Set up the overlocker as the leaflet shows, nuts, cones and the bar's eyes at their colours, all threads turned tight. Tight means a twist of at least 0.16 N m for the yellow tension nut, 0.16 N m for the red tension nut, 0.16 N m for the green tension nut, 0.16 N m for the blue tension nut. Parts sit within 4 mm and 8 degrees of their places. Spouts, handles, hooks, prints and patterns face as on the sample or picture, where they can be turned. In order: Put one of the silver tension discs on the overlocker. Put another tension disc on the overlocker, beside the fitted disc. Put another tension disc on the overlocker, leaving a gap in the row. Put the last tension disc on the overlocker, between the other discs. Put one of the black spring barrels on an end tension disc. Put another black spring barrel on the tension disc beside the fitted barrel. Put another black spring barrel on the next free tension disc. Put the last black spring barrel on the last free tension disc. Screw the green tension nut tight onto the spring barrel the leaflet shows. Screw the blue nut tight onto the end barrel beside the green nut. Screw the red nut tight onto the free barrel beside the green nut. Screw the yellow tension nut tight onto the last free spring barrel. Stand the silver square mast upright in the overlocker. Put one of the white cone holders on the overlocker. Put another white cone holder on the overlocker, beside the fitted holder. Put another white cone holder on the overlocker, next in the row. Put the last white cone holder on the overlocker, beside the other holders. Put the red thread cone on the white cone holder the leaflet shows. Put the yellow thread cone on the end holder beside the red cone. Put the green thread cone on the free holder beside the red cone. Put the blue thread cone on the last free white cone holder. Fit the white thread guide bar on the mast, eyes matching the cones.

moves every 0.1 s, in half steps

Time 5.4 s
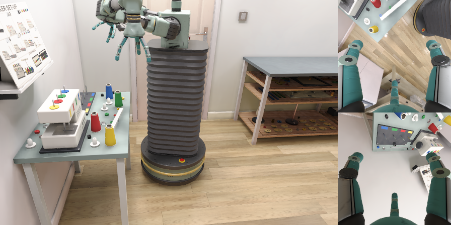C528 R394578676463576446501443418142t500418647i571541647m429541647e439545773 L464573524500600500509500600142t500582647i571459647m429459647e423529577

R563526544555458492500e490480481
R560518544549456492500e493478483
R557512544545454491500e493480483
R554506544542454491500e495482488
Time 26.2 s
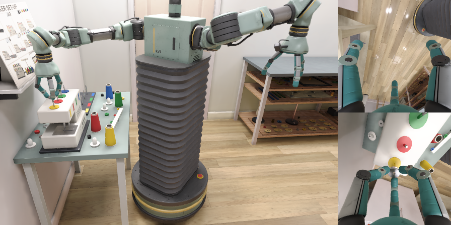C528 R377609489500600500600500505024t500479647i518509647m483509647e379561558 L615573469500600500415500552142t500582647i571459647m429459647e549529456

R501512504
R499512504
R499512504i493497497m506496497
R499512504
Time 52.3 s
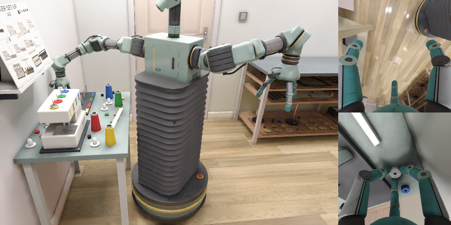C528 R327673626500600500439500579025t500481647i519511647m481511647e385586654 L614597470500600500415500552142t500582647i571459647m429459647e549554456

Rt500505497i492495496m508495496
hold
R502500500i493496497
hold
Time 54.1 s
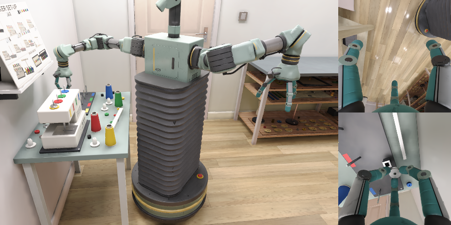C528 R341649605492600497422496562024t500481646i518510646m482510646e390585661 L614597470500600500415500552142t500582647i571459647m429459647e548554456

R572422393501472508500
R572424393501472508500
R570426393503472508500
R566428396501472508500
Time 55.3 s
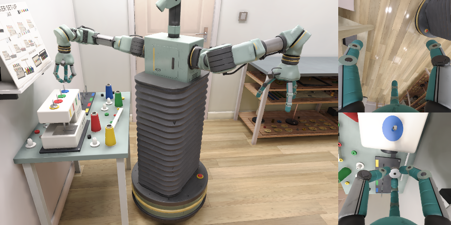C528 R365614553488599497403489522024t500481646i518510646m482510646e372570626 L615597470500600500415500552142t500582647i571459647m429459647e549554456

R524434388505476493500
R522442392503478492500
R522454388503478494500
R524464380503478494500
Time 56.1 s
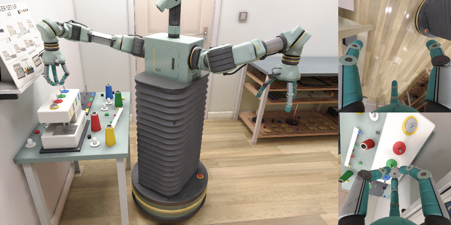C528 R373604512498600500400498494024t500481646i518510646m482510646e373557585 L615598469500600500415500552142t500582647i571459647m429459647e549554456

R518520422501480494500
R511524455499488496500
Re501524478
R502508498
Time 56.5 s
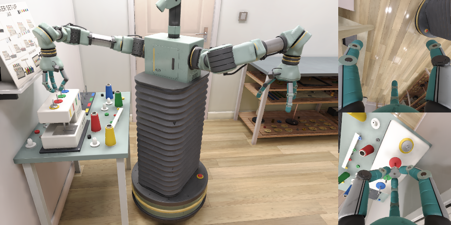C528 R375607504500600500401500487024t500481646i518510646m482510646e375560574 L615598469500600500415500552142t500582647i571459647m429459647e549554456

hold
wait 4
R499498504
hold
R499498504
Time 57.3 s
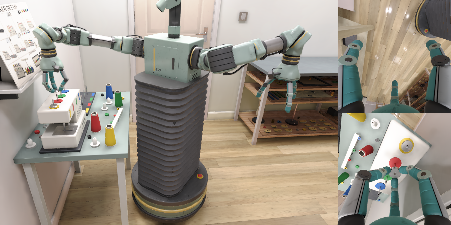C528 R375608504500600500401500487024t500481646i518510646m482510646e374561574 L615597470500600500415500552142t500582647i571459647m429459647e549554456

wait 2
R499500504
R497504504
R497508504
R500512502
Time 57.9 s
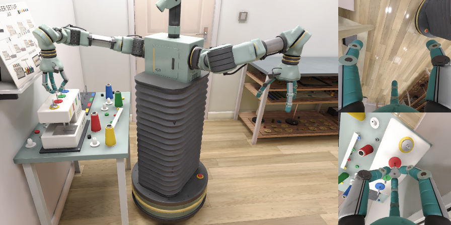C528 R375609505500600500401500487024t500481646i518510646m482510646e374561575 L615597470500600500415500552142t500582647i571459647m429459647e549554456

R500512502
R502512502
R500512502
R502512502
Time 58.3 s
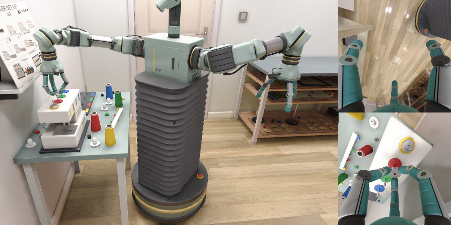C528 R375611505500600499401500487024t500481646i518510646m482510646e374563575 L615597469500600500415500552142t500582647i571459647m429459647e549554456

R500512502
R502496502
R500496502
hold
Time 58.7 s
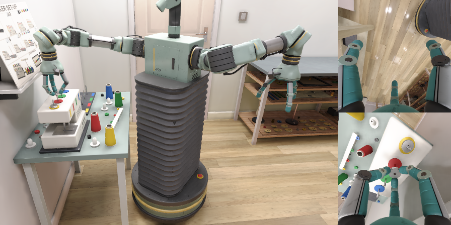C528 R375611504500600499401500487024t500481646i518510646m482510646e374563575 L615598470500600500415500552142t500582647i571459647m429459647e549554456

hold
hold
hold
hold
R502494502
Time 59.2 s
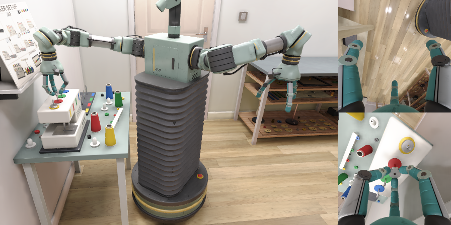C528 R375611504500600500401500487024t500481646i518510646m482510646e374563575 L615598470500600500415500552142t500582647i571459647m429459647e549554456

R502492502
R502492500
R502494498
R502500498
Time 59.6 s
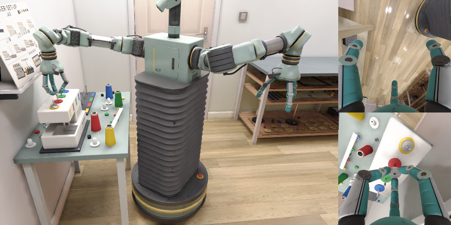C528 R375610504500600500401500487024t500481646i518510646m482510646e374563574 L615597470500600500415500552142t500582647i571459647m429459647e549554456

R502506500
R502510502
R502512502
R502512502
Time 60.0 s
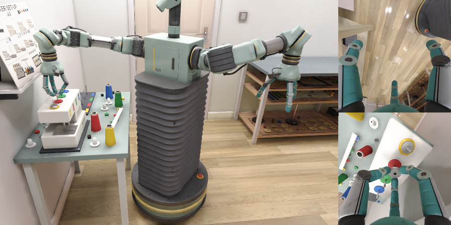C528 R375612504500600500401500487024t500481646i518510646m482510646e374563574 L615598469500600500415500552142t500582647i571459647m429459647e549554456

R502512502
R500512502
R500512502
R502498502
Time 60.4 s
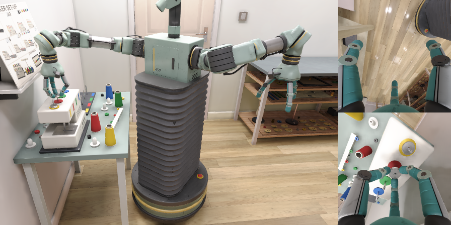C528 R375614504500600499401500487024t500481646i518510646m482510646e374565574 L615597470500600500415500552142t500582647i571459647m429459647e549554456

hold
R500496502
hold
hold
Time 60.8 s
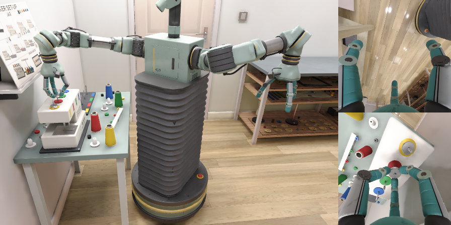C528 R375613504500600500401500487024t500481646i518510646m482510646e374564574 L615598469500600500415500552142t500582647i571459647m429459647e549554456

hold
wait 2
R501496504
R501498504
R501502504
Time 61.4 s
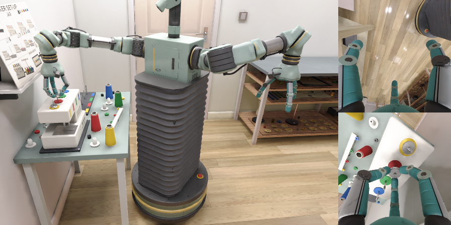C528 R375613504500600500401500487024t500481646i518510646m482510646e374564574 L615598469500600500415500552142t500582647i571459647m429459647e549554456

R500508502
R500510502
R500512502
R502512502
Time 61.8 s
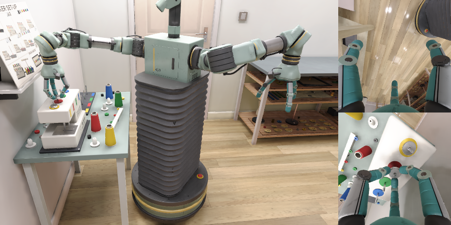C528 R375616504500600500401500487024t500481646i518510646m482510646e374565575 L615597469500600500415500552142t500582647i571459647m429459647e549554456

R502512502
R502512502
R502512502
R502512502
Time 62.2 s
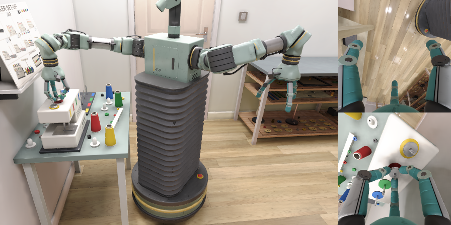C528 R375618504500600500401500487024t500481646i518510646m482510646e373567575 L615597470500600500415500552142t500582647i571459647m429459647e549554456

R500512502
R500512502
R500512502
R502508502
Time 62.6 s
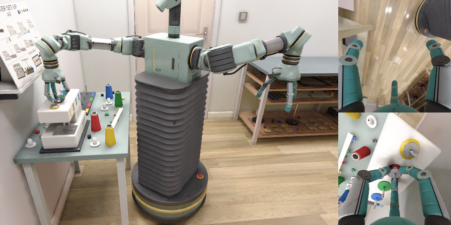C528 R375620504500600499401500487024t500481646i518510646m482510646e373568575 L615597470500600500415500552142t500582647i571459647m429459647e549554456

R502498502
hold
hold
hold
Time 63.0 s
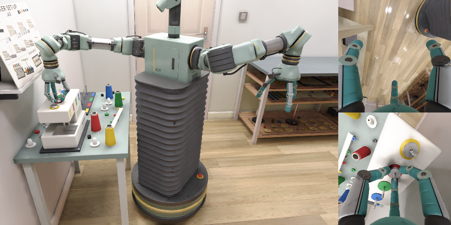C528 R375620504500600500401500487024t500481646i518510646m482510646e373568575 L615598469500600500415500552142t500582647i571459647m429459647e549554456

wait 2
Rt500503499i496498499m504498499
Rt500501500i499500500m501500500
Rt500499500i501501500m499501500
Rt500497500i502501500m498501500
Rt500496500i503502500m497502500
Rt500494500i504502500m495502500
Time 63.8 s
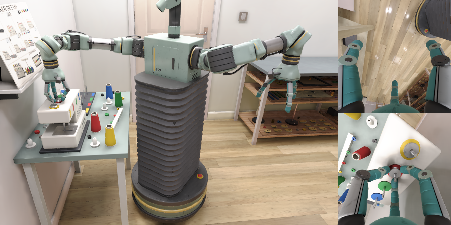C528 R375620504500600500401500487028t500478646i520511646m481511646e373568575 L615598470500600500415500552142t500582647i571459647m429459647e549554456

Rm494503500
Rm496502500
Ri501501500m499501500
Rt500499500
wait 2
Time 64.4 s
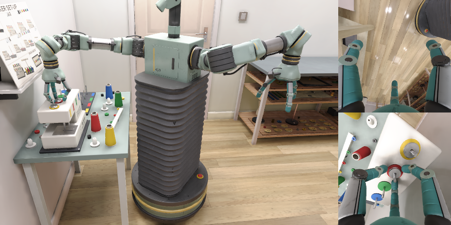C528 R375620504500600500401500487038t500473646i523513647m476514646e373568575 L615597470500600500415500552142t500582647i571459647m429459647e549554456

R500476502t500499500i501501500m499500500
R499456504
R501436504
R501432510502502502500
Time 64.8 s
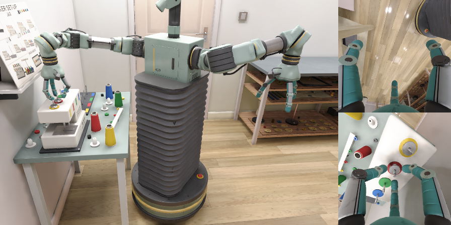C528 R375615504500600499401500487039t500472646i524514647m476514646e374565575 L615597469500600500415500552142t500582647i571459647m429459647e549554456

R495440532501508504500
R489452559503514508500
R482468594503520510500
R478482620504522513500
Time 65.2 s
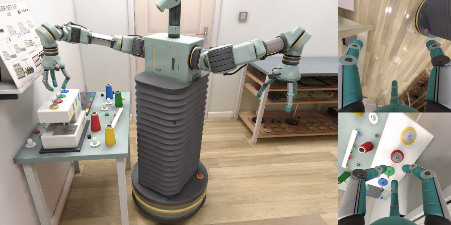C528 R374606511496600501400496493040t500472646i524514647m476514646e373558581 L615598469500600500415500552142t500582647i571459647m429459647e549554456

R479498632504524513500
R481508633503522510500
R482518621503522510500
R482526611501520510500
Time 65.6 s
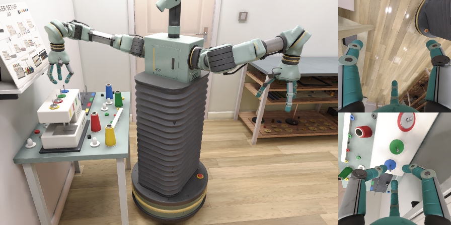C528 R370607533490599503401490506040t500472646i524514647m476514646e371559601 L615597470500600500415500552142t500582647i571459647m429459647e549554456

R478538606500520512500
R474550607500522512500
R468562607500524514500
R467572604498528514500
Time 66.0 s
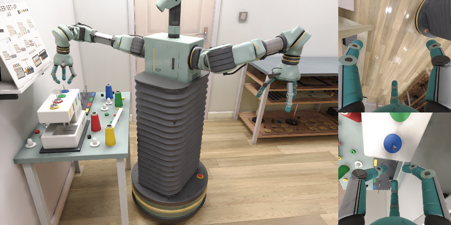C528 R365615550483598504403483518040t500472646i524514647m476514646e371565617 L615597470500600500415500552142t500582647i571459647m429459647e549554456

R463582600498528514500
R459590597496530514500
R456594593498530514500
R453596586498530514500
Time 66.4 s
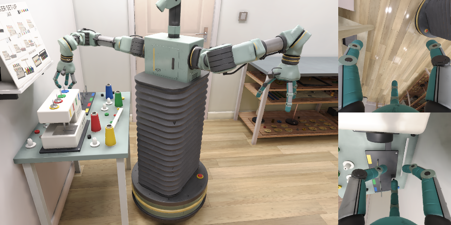C528 R359629566477597506409476534040t500472646i524514647m476514646e374574633 L615597470500600500415500552142t500582647i571459647m429459647e549554456

R453594574502528512500
R455592562506528511500
R457588546510528512500
R459582530514526514500
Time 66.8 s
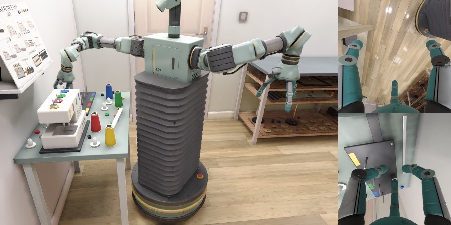C528 R351645577472595513418469548040t500472646i524514647m476514646e376579638 L615597470500600500415500552142t500582647i571459647m429459647e549554456

R466564513514518514500
R472548500512510514500
R471540490514500512500
R466544483516494513500
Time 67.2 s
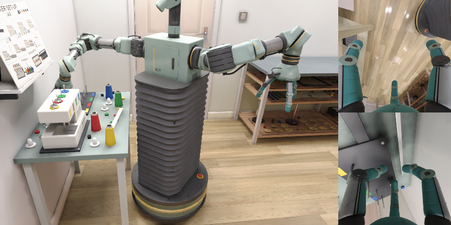C528 R345655578466591523424459551040t500472646i524514647m476514646e374580632 L614597470500600500415500552142t500582647i571459647m429459647e549554456

R460546482517490507500
R460542484516490502500
R473526490510494497500
R486512496
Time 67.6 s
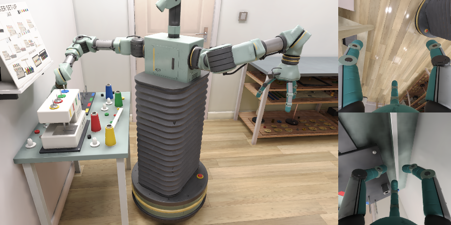C528 R338662576463588530423453543040t500472646i524514647m476514646e371582622 L614597469500600500415500552142t500582647i571459647m429459647e549554456

hold
hold
hold
hold
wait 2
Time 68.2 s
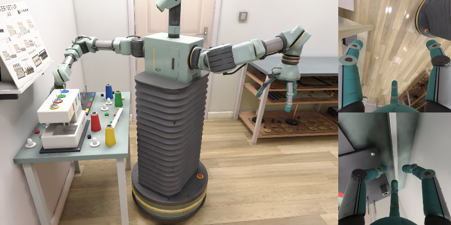C528 R338663575463588530423453543040t500472646i524514647m476514646e371582621 L615597470500600500415500552142t500582647i571459647m429459647e549554456

hold
R504496501
hold
hold
R502498500
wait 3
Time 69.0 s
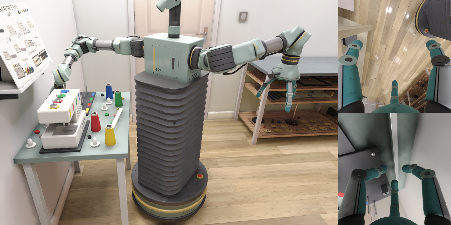C528 R338663575463588530423453543040t500472646i524514647m476514646e371582621 L615597470500600500415500552142t500582647i571459647m429459647e549554456

Re502510502
Re502518502
Re503530505
hold
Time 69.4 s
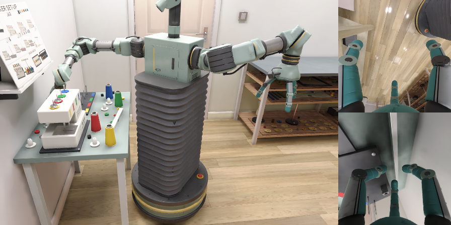C528 R338663575463588530423453543040t500472646i524514647m476514646e371584622 L615597470500600500415500552142t500582647i571459647m429459647e549554456

Re505530509
hold
Re505532507
Re505530507
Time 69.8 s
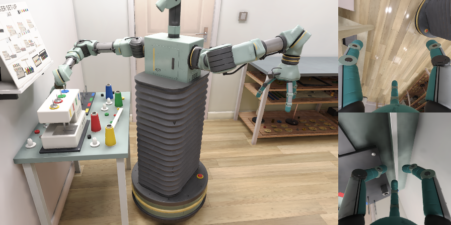C528 R338662575463588530423453543040t500472646i524514647m476514646e372588624 L615597470500600500415500552142t500582647i571459647m429459647e549554456

Re505532505
Re505530505
Re506530503
Re506530503
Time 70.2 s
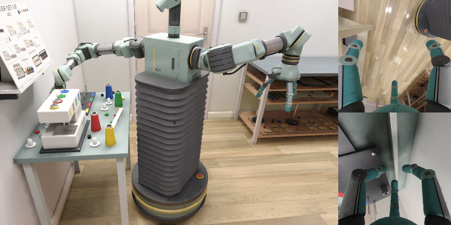C528 R338663575463588530423453543040t500472646i524514647m476514646e373593625 L615597470500600500415500552142t500582647i571459647m429459647e549554456

Re506532501
hold
hold
hold
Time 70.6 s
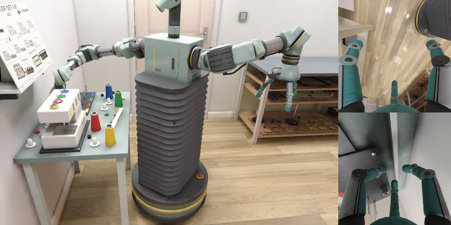C528 R338663575463588530423453543040t500472646i524514647m476514646e373597626 L615597470500600500415500552142t500582647i571459647m429459647e549554456

hold
R493506495503500494500
R486514488506500487500
R481518479509502481500
R484516471509506481500
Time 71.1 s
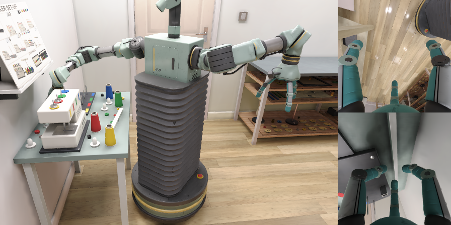C528 R336665574468589532420457542040t500472646i524514647m476514646e373599622 L615597470500600500415500552142t500582647i571459647m429459647e549554456

R489508468509510483500
R495504465508514485500
R500500462508516489500
R502498460507516491500
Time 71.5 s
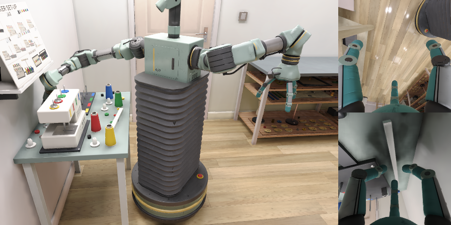C528 R335666568479590539419462545040t500472646i524514647m476514646e372603611 L615597470500600500415500552142t500582647i571459647m429459647e549554456

R502496458507516493500
R504496456507518493500
R506496456507518493500
R508494457507518493500
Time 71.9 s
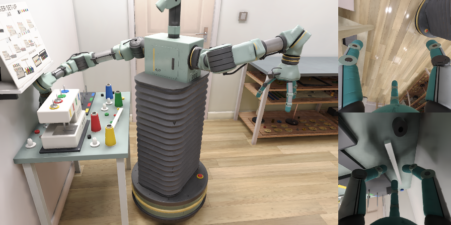C528 R335666561488589544422464552040t500472646i524514647m476514646e372604599 L615597470500600500415500552142t500582647i571459647m429459647e549554456

R508494459505516495500
R508494459503514496500
R508496461502514498500e507494436
R508498461500512498500
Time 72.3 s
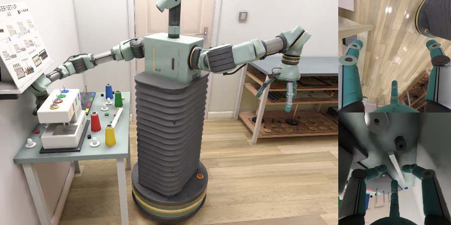C528 R337666554494588547426465557040t500472646i524514647m476514646e373604589 L615597470500600500415500552142t500582647i571459647m429459647e549554456

R509498463500512498500
R509498463498510498500
R509498463496510499500
R509498463496508501500
